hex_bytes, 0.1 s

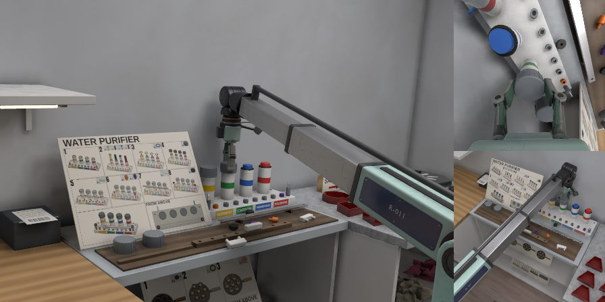R 27 347 1732, 0 100 0, 21 0 -98, 54. Base. Camera 495, 1 17 99, 100 -6 0

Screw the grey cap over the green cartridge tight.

8008008008007FF5F38A3800800800
